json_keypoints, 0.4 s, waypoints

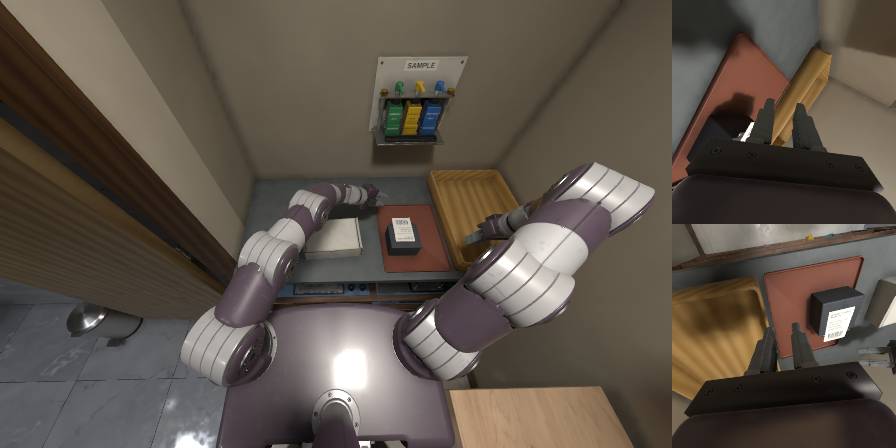R 374 -476 1053, 20 21 -96, -7 98 20, 24. L 613 -212 986, 30 -79 -54, 38 -41 83, 28. Base. Camera 14 -5 1713, 55 -1 -83, -2 -100 0
{"right": {"points": [350.4, -500.9, 1168.3, 375.6, -497.1, 1049.0, 372.6, -454.3, 1057.8]}, "left": {"points": [576.7, -117.7, 1050.5, 622.5, -222.1, 1005.9, 604.0, -202.2, 966.3]}, "base": [0.0, 0.0, 0.000]}

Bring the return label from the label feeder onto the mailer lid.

{"right": {"points": [350.4, -500.9, 1168.2, 375.5, -497.0, 1048.9, 372.5, -454.2, 1057.8]}, "left": {"points": [556.8, -133.4, 1027.4, 580.6, -246.8, 988.1, 567.9, -225.1, 947.2]}, "base": [0.0, -0.1, 0.000]}
